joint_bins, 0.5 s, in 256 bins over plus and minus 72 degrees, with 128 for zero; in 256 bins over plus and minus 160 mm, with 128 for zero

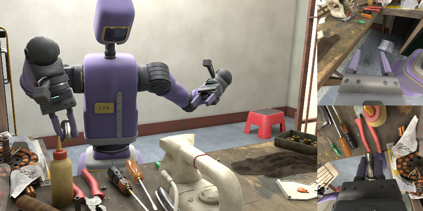R joints 108 12 -40 42 -119 110 22, 550 -110 113, 13 24 -96, 5 -97 -24, 20. L joints -31 35 83 132 -49 79 -60, 254 279 100, 67 -66 -34, -74 -64 -23, 45. Torso joints 83. Camera 1248 -45 339, -96 18 -23, 18 98 1

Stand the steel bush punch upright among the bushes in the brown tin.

127 123 128 126 149 132 167 37 126 168 131 131 117 109 161 169 129
